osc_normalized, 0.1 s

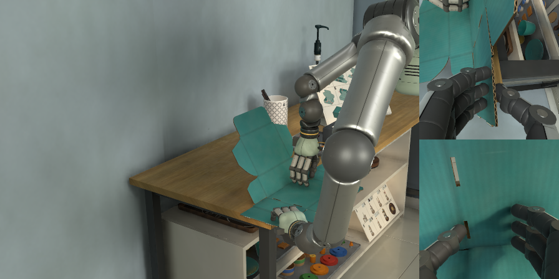R 449 -64 771, 5 2 -100, 0 100 2, 56, tips 0 -38 145, 23 35 146, 0 35 147, -23 35 146. L 360 232 758, 73 -62 -28, -21 18 -96, 2, tips 0 12 145, 23 -7 146, 0 -7 146, -23 -8 147. Base. Camera -365 1400 1473, 61 -73 -32, -77 -63 -4

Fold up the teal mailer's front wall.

[-0.002, -0.001, -0.007, 0.000, 0.000, 0.000, 0.12, 0.000, 0.000, 0.000, 0.000, 0.000, 0.000, 0.000, 0.000, 0.000, 0.000, 0.000, 0.000, -0.008, 0.008, 0.003, 0.000, 0.000, 0.000, 0.96, 0.000, 0.000, 0.000, 0.000, -0.009, 0.001, 0.000, -0.008, 0.002, 0.000, -0.006, 0.002, 0.000, 0.000, 0.000]
